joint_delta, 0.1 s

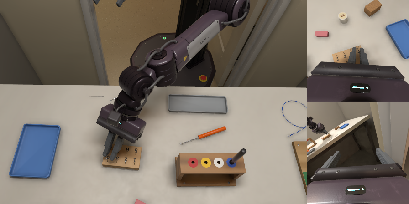R joints -21 42 -57 104 39 13 -138, 337 -85 9, 87 45 -20, 37 -86 -34, 110. L joints 17 22 3 73 -8 -51 31, 653 454 45, 61 28 -74, 42 -91 0, 11. Torso joints 773. Camera 714 679 721, -32 -37 -87, -81 59 5

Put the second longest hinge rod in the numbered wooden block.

L477498512543489479504500
